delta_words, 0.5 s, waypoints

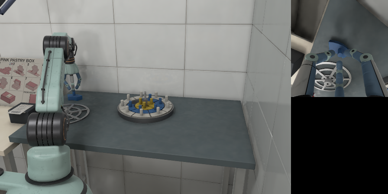R -433 528 1477, 0 100 0, 98 0 -22, 29, tips 0 -22 146, 20 11 147, -20 11 146. Base. Camera 600, -1 37 93, 100 2 0

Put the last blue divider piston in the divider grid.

R down 24 away 2 tipaway 0 close 18t500510500i491495500m508496500 B500500500
